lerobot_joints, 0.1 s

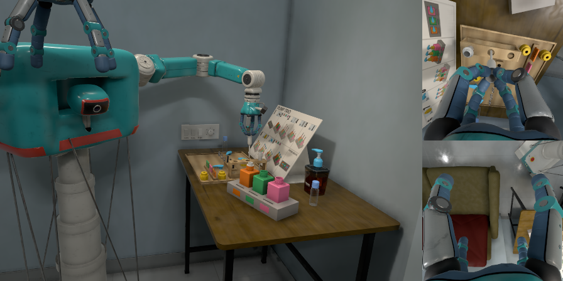R joints 110 63 -82 71 -68 106 123, 512 -319 1216, 0 0 -100, 0 100 0, 126, tips 0 -73 123, 72 0 123, 0 72 123, -72 0 123. L joints 43 91 -48 98 -86 81 -60, 405 522 949, 0 0 -100, 21 -98 0, 11, tips 0 10 123, 13 0 122, 0 -15 123, -12 0 123. Torso joints 459. Base. Camera 895 -562 1222, -51 82 -26, 84 53 3
{"right_j1.pos": 110.0, "right_j2.pos": 63.4, "right_j3.pos": -81.7, "right_j4.pos": 71.0, "right_j5.pos": -68.3, "right_j6.pos": 106.2, "right_j7.pos": 123.0, "right_grip.pos": 100, "right_thumb_x.pos": 0.0, "right_thumb_y.pos": -72.6, "right_thumb_z.pos": 123.2, "right_index_x.pos": 72.4, "right_index_y.pos": 0.0, "right_index_z.pos": 123.3, "right_middle_x.pos": 0.0, "right_middle_y.pos": 72.4, "right_middle_z.pos": 123.3, "right_ring_x.pos": -72.4, "right_ring_y.pos": 0.0, "right_ring_z.pos": 123.3, "left_j1.pos": 42.8, "left_j2.pos": 91.4, "left_j3.pos": -47.7, "left_j4.pos": 97.8, "left_j5.pos": -86.0, "left_j6.pos": 81.1, "left_j7.pos": -60.1, "left_grip.pos": 9, "left_thumb_x.pos": 0.0, "left_thumb_y.pos": 10.1, "left_thumb_z.pos": 123.3, "left_index_x.pos": 12.6, "left_index_y.pos": 0.0, "left_index_z.pos": 122.3, "left_middle_x.pos": 0.0, "left_middle_y.pos": -14.6, "left_middle_z.pos": 122.9, "left_ring_x.pos": -11.9, "left_ring_y.pos": 0.0, "left_ring_z.pos": 123.2, "t1.pos": 458.6, "forward.pos": 0.0, "left.pos": 0.0, "turn_left.pos": 0.0}

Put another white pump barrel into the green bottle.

{"right_j1.pos": 110.0, "right_j2.pos": 63.3, "right_j3.pos": -81.7, "right_j4.pos": 70.8, "right_j5.pos": -68.4, "right_j6.pos": 106.2, "right_j7.pos": 123.0, "right_grip.pos": 100, "right_thumb_x.pos": 0.0, "right_thumb_y.pos": -72.5, "right_thumb_z.pos": 123.2, "right_index_x.pos": 72.3, "right_index_y.pos": 0.0, "right_index_z.pos": 123.3, "right_middle_x.pos": 0.0, "right_middle_y.pos": 72.3, "right_middle_z.pos": 123.3, "right_ring_x.pos": -72.3, "right_ring_y.pos": 0.0, "right_ring_z.pos": 123.3, "left_j1.pos": 49.3, "left_j2.pos": 86.8, "left_j3.pos": -46.9, "left_j4.pos": 96.6, "left_j5.pos": -87.0, "left_j6.pos": 88.2, "left_j7.pos": -56.1, "left_grip.pos": 0, "left_thumb_x.pos": 0.0, "left_thumb_y.pos": -1.5, "left_thumb_z.pos": 117.1, "left_index_x.pos": -1.7, "left_index_y.pos": 0.0, "left_index_z.pos": 114.5, "left_middle_x.pos": -1.0, "left_middle_y.pos": 1.4, "left_middle_z.pos": 113.9, "left_ring_x.pos": 5.2, "left_ring_y.pos": 0.0, "left_ring_z.pos": 113.5, "t1.pos": 458.6, "forward.pos": -0.2, "left.pos": 0.0, "turn_left.pos": 0.0}
